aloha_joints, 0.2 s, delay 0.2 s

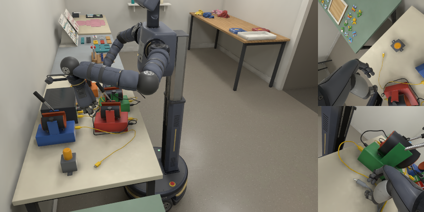R joints 37 68 -84 106 -73 42 95, 292 -235 816, -6 6 -100, -15 99 7, 24, tips 15 27 124, 23 66 125, 6 67 125, -10 40 66, -21 40 59. L joints 89 70 -80 96 -81 112 -64, 441 372 1132, -24 -63 -74, 14 -78 61, 29, tips 15 -25 124, 23 -68 126, 6 -69 125, -10 -40 66, -22 -39 59. Torso joints 799. Base. Camera 395 1354 1711, -24 -82 -52, -96 26 4
[1.549, 1.221, -1.402, 1.671, -1.405, 1.949, -1.120, 0.30, 0.015, -0.025, 0.124, 0.023, -0.068, 0.126, 0.006, -0.069, 0.125, -0.010, -0.040, 0.066, -0.022, -0.039, 0.059, 0.643, 1.185, -1.463, 1.856, -1.276, 0.735, 1.653, 0.25, 0.015, 0.027, 0.124, 0.023, 0.066, 0.125, 0.006, 0.067, 0.125, -0.010, 0.040, 0.066, -0.021, 0.040, 0.059, 0.799, 0.000, 0.000, 0.000]

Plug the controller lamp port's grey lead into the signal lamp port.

[1.550, 1.220, -1.402, 1.671, -1.405, 1.950, -1.118, 0.30, 0.014, -0.024, 0.124, 0.023, -0.069, 0.126, 0.006, -0.069, 0.125, -0.010, -0.040, 0.066, -0.021, -0.039, 0.058, 0.606, 1.220, -1.476, 1.893, -1.287, 0.695, 1.636, 0.25, 0.015, 0.027, 0.124, 0.024, 0.066, 0.126, 0.006, 0.067, 0.125, -0.010, 0.040, 0.066, -0.021, 0.040, 0.059, 0.798, 0.000, 0.000, 0.000]
